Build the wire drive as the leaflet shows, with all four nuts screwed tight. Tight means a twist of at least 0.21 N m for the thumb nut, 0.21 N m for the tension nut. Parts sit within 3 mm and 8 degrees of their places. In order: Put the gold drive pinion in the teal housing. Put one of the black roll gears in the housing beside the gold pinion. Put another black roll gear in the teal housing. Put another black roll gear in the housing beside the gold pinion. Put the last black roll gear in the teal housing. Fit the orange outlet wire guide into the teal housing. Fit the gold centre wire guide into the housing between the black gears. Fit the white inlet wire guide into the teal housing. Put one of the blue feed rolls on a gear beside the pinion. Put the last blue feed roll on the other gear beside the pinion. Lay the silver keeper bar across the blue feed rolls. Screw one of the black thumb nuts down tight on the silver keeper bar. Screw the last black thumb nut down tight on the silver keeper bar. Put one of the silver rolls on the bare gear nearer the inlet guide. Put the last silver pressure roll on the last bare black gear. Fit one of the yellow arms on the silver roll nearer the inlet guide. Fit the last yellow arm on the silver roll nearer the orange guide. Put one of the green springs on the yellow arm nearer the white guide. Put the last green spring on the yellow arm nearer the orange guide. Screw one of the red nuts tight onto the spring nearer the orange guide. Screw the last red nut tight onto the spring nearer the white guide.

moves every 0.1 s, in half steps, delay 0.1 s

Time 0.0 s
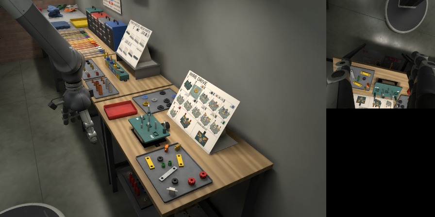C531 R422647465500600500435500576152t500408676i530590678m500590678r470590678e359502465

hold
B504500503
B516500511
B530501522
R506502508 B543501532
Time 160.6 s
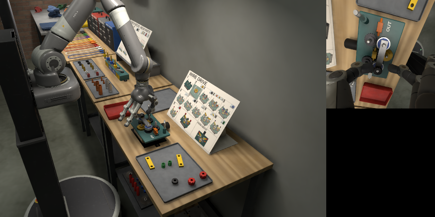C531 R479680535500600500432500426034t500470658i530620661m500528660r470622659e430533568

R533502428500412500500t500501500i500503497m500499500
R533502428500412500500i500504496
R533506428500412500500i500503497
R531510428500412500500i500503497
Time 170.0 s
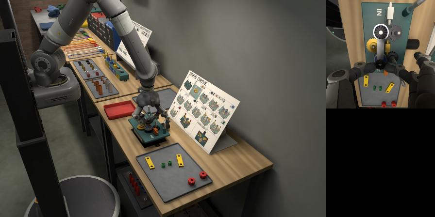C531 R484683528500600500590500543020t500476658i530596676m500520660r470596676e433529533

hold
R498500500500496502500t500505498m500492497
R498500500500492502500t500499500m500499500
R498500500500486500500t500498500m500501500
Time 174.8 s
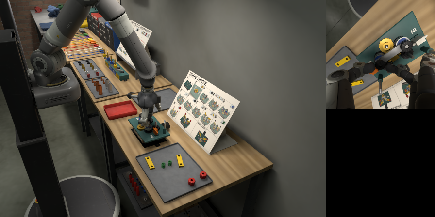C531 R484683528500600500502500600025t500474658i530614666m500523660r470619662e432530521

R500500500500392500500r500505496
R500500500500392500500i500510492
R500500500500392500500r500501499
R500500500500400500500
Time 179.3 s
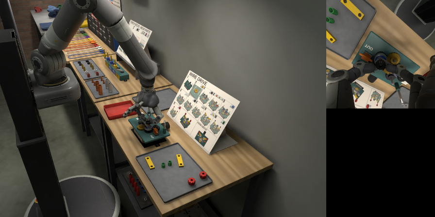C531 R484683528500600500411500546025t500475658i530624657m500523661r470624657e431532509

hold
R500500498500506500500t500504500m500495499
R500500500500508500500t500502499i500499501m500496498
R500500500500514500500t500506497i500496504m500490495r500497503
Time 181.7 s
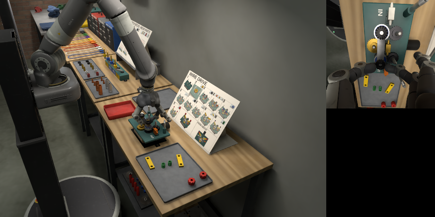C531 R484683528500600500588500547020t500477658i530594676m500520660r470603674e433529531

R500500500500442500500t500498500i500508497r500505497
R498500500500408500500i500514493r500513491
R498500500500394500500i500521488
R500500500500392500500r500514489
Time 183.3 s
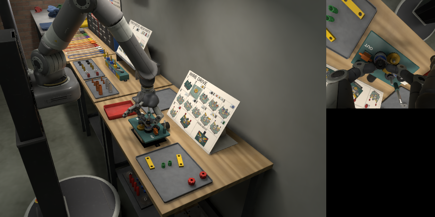C531 R484683528500600500412500548025t500475658i530624657m500523661r470623659e431532509

R500500500500508500500t500506497i500497503m500489495r500499501
R500500500500514500500t500499500i500500501m500498499r500502498
R500500500500524500500t500504498i500496503m500492496r500500499
R500500500500558500500t500508496i500494505m500486493r500497503
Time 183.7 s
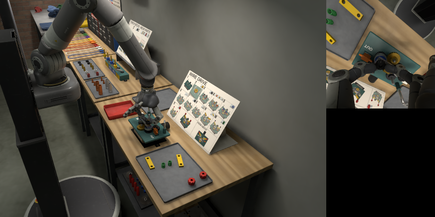C531 R483683528500600500416500555020t500477657i530624658m500520660r470622660e431532510

R500500500500592500500t500510495i500491507m500483491r500493505
R500500500500606500500i500494505r500493505
R500500500500608500500i500496503m500483492r500492506
R500500500500608500500t500509496i500498501m500484493r500492505
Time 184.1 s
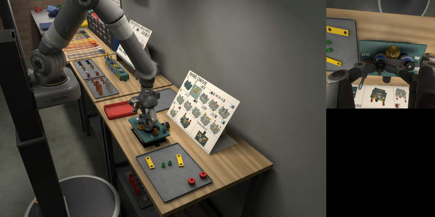C531 R483683529500600500470500596020t500477657i530611668m500520660r470613666e432530518

R500500500500608500500i500498501m500485493r500492505
R500500500500608500500t500508496i500498501m500486493
R500500498500606500500i500495503m500487493r500494504
R500500500500606500500t500507497i500494503m500488494r500494503
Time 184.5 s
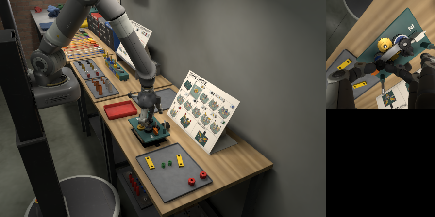C531 R484683529500600500551500586020t500477658i530608670m500520660r470605671e433529526

R500500500500600500500i500494503m500489494
R500500500500562500500t500506497i500495503m500489495r500498501
Ri500494503r500497501
Rm500490495
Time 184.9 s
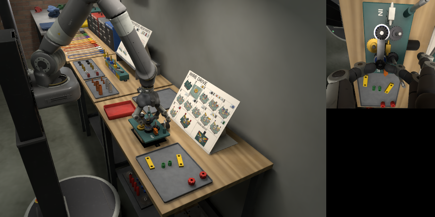C531 R484683529500600500590500543020t500477658i530601674m500520660r470600674e433529532

Ri500498501
Rt500504498i500499500m500492496r500498501
R498500500500496500500t500501499i500501500m500497499r500501500
R498500500500492500500t500499500m500501500
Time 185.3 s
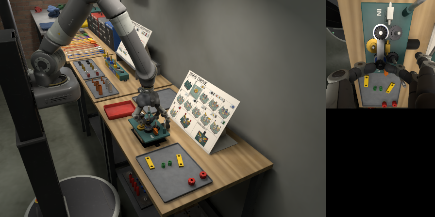C531 R484683529500600500590500544020t500477658i530597675m500520660r470596676e433529531

R498500500500486500500t500498500m500502500
R498500500500476500500t500497500m500503500
R500500500500444500500t500498500m500502500
R500500500500410500500t500499500i500511493r500511494
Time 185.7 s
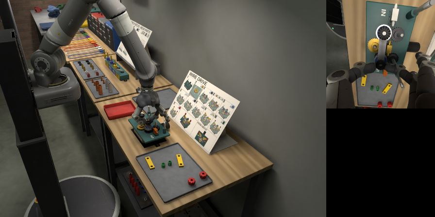C531 R483683529500600500581500558024t500475658i530599675m500522660r470598675e433529529

R500500498500394500500i500518488r500516490
R500500498500392500500i500519487r500520487
R502500500500394500500i500515489r500514490
R502500502500394500500t500501500i500509493r500511491
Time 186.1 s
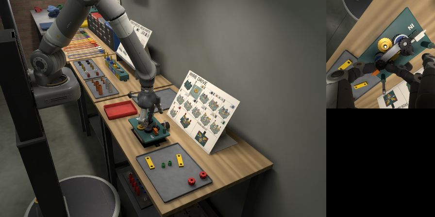C531 R483683528500600500514500599025t500474658i530616664m500522660r470616664e432530520

R500500500500392500500i500506495
R500500498500394500500r500505496
R500500500500394500500
R500500500500402500500r500505496
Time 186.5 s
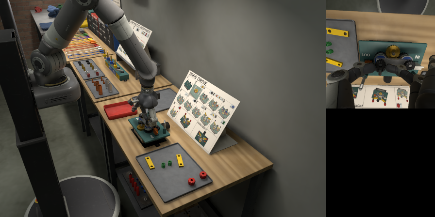C531 R483683528500600500437500578024t500475657i530624658m500522660r470622660e431532512

R500500500500440500500r500502498
R500500500500480500500
Rr500501499
Rr500503497
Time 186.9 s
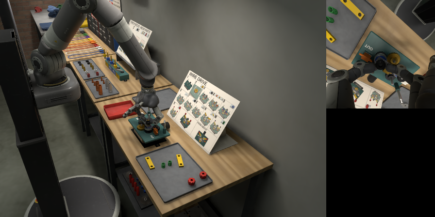C531 R484683528500600500412500548024t500475657i530624657m500522660r470622659e431532509

Rt500504500m500495499r500502498
R500500500500504500500t500502499m500496498
R500500500500508500500t500506498i500496504m500490495r500499501
R500500500500514500500t500501500i500500499m500497499r500503497
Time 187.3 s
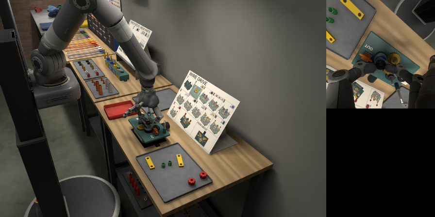C531 R484683528500600500414500550020t500477657i530624658m500521660r470622660e431532509

R500500500500524500500t500504498i500497503m500491496r500500499
R500500500500558500500t500508496i500493505m500485493r500497503
R500500500500592500500t500509495m500484492r500493505
R500500500500604500500i500490508r500493505
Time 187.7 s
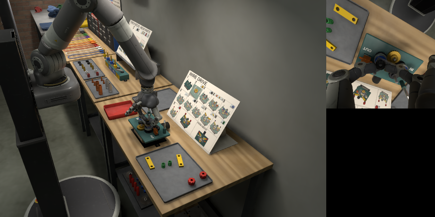C531 R483683528500600500435500576020t500477658i530618663m500520660r470618663e432531513

R500500500500606500500t500509496i500495503r500492505
R500500500500608500500t500508496i500498501m500485493r500492505
R500500500500608500500i500499501m500486493r500492505
R500500500500606500500m500487494r500492505
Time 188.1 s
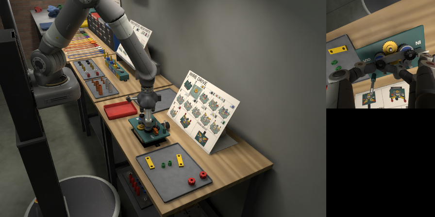C531 R483683528500600500513500599020t500477658i530606672m500520660r470608669e432530522

R500500500500606500500t500507496i500503498r500492505
R500500500500606500500m500488494r500493504
R500500500500600500500r500496502
R500500500500562500500t500506497m500489495
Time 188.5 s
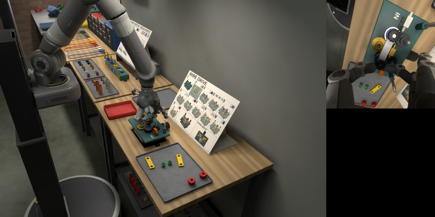C531 R484683529500600500581500559020t500477658i530606672m500520660r470599675e433529530

Rr500498500
hold
Rr500497501
Rt500505497i500502499m500492496
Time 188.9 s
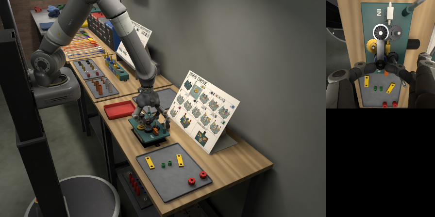C531 R484683529500600500590500543020t500477658i530606672m500520660r470597675e433529531

R500500500500496500500t500502499i500501500m500497499r500500501
R500500500500492500500t500499500m500501500r500501500
R500500500500486500500t500498500m500502500r500501499
R500500500500476500500t500497500m500503500
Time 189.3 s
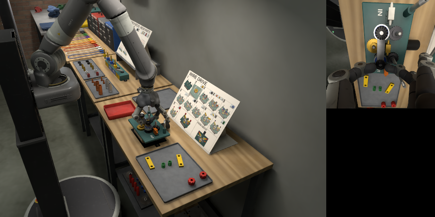C531 R484683529500600500589500546020t500477658i530606672m500520660r470596676e433529531

R500500500500444500500t500498500i500504498r500506497
R500500500500410500500i500511492m500501500r500517491
R500500498500396500500i500510493r500520488
R500500498500394500500i500511492r500516489
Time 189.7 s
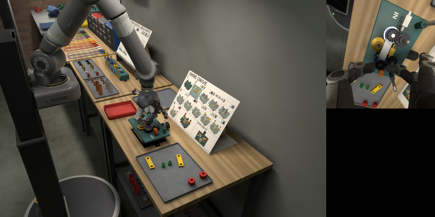C531 R484683529500600500553500585024t500475658i530611668m500523660r470607670e432529524

R500500500500394500500i500510492r500513490e500504472
R500500500500396500500
R500500502500396500500i500505495r500506495
R500500500500394500500i500503497
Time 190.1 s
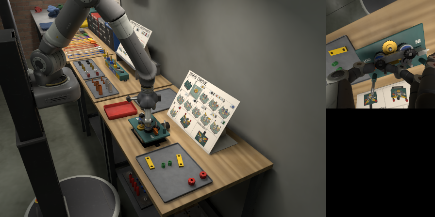C531 R483683529500600500475500597025t500475658i530622659m500523660r470623659e432530517

R500500500500394500500i500503497
R500500500500402500500
R500500500500440500500
Ri500505496
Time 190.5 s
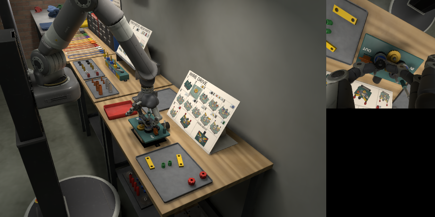C531 R484683528500600500415500553025t500475658i530622660m500523660r470624657e432532510

R500500500500500500500
Ri500502498
Rt500504500m500495500
R500500500500504500500t500502499i500499501m500496498r500499501
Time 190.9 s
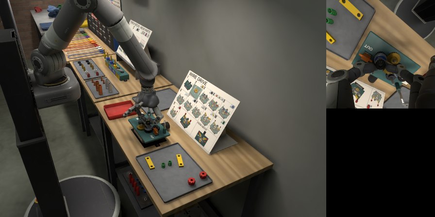C531 R484683528500600500414500551025t500475658i530625657m500523660r470624657e432532510

R500500500500508500500t500506497i500495505m500490495r500495504
R500500500500512500500t500499500i500499500m500498499r500500499
R500500500500524500500t500502499i500498502m500494498r500498502
R500500500500558500500t500503499i500496503m500493497r500496504
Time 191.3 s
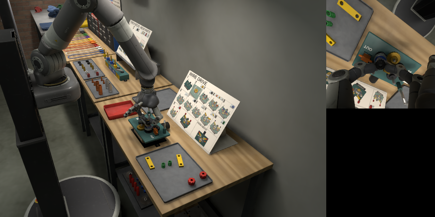C531 R483683528500600500418500557020t500477657i530622659m500520660r470622659e432532511

R502500500500590500500t500504498i500492506r500494505
R502500500500604500500t500505498i500493505m500492497
R502500500500606500500i500492506m500491496r500497502
R500500500500606500500t500506498i500493505m500490496r500493505
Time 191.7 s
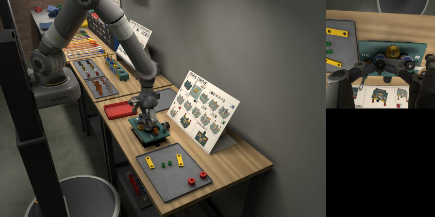C531 R483683529500600500473500596020t500477658i530615664m500520660r470616664e432530518

R500500500498606500500t500506497i500492505m500489495r500492505
R500500500498606500500t500507497i500493504m500488495r500492505
R500500500500604500500i500492504m500487494r500492505
R500500498500604500500t500508496i500492504r500492505
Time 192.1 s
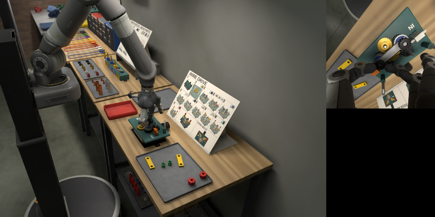C531 R484683529500600500552500586020t500477658i530606670m500520660r470608669e433529527

R500500498500598500500t500507496i500493504r500492505
R500500500500560500500i500494503m500488494r500493504
R498500500500520500500t500506497i500495503m500489495
Rr500497501
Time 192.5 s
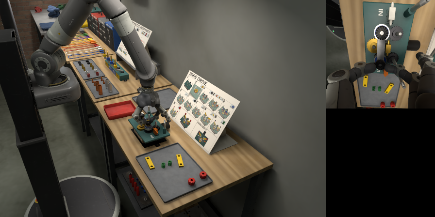C531 R484683529500600500590500543020t500477658i530598675m500520660r470599675e433529532

Rr500498501
Rt500505498m500492497
R498500500500496500500t500502499i500501500m500497499r500501500
R498500500500492500500t500499500i500501499m500501500
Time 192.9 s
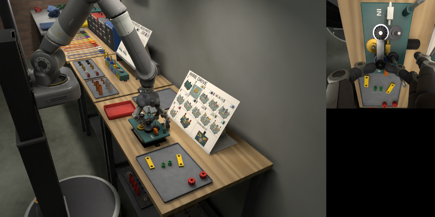C531 R484683529500600500590500544020t500477658i530596676m500520661r470597676e433529532

R500500500500486500500t500497500m500502500
R500500500500476500500m500503500
R500500500500444500500t500498500i500502499r500502499
R500500500500410500500i500513493r500514492
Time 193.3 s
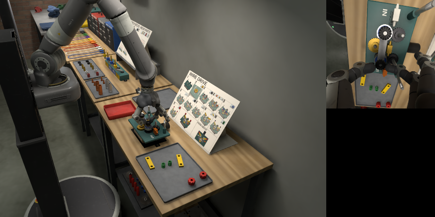C531 R483683529500600500576500565024t500475658i530596675m500522661r470598675e433529529

R500500498500396500500i500517491r500515491
R500500500500396500500i500516490r500514491
R500500500500396500500i500515490m500500499r500510492
R500500500500396500500t500501500i500512491r500509492
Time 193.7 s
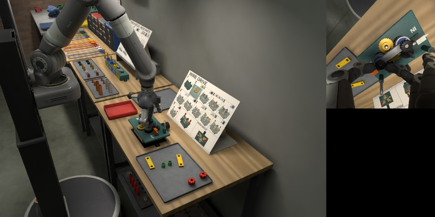C531 R483683528500600500506500600025t500474658i530616664m500523661r470615665e432530521

R500500500500396500500i500508493r500509492
R500500500500396500500
R500500500500396500500i500503497
R500500500500404500500i500503497
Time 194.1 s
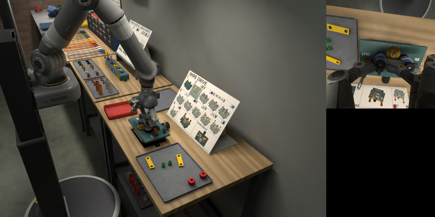C531 R483683528500600500432500573024t500475658i530620661m500523660r470624658e432531512

R500500500500440500500i500503497
Ri500503497
Ri500503497
Ri500503497
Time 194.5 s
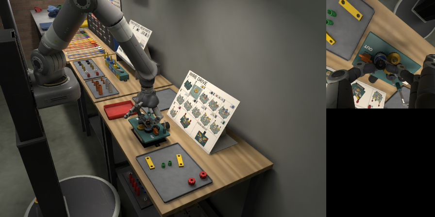C531 R483683528500600500415500552024t500475658i530619662m500523660r470624657e432532510

Rt500504500i500506495m500496500
R500500500500504500500m500495500
R500500500500508500500t500501499m500498499
R500500500500512500500t500504497i500500499m500493496r500496504
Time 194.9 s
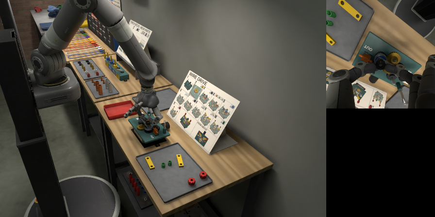C531 R483683528500600500417500555020t500477658i530624658m500520660r470624657e432532510

R500500500500524500500t500508496i500494505m500487493r500493506
R500500500500558500500t500509495i500493506m500486492r500493506
R500500500500588500500i500492506r500492506
R500500500500602500500t500510495i500492506m500485492r500492506
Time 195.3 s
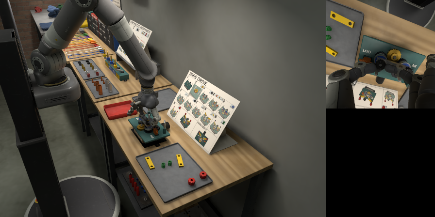C531 R484684528500600500446500584020t500477657i530617664m500520660r470617664e432531514

R500500500500606500500t500510496i500492506m500485493r500492506
R500500500500606500500i500492505r500492505
R500500500500604500500t500509496i500492505r500492505
R500500500500604500500i500495503m500486493r500492505
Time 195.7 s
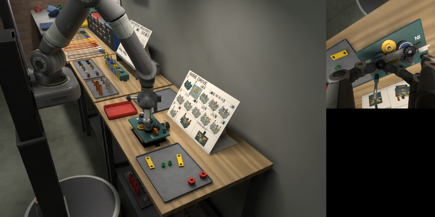C531 R484683528500600500514500599020t500478658i530608670m500521660r470608670e433530521

R500500500500604500500t500508496i500494503r500492504
R500500500500604500500m500487494
R500500500500596500500t500507496m500488494
R500500500500560500500i500495502r500496502
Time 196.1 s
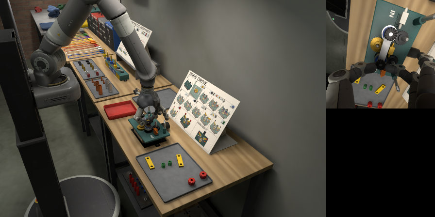C531 R484683528500600500586500551020t500478658i530601674m500520660r470599675e433529530

Rr500496502
Ri500495502
hold
Rt500505497m500491496
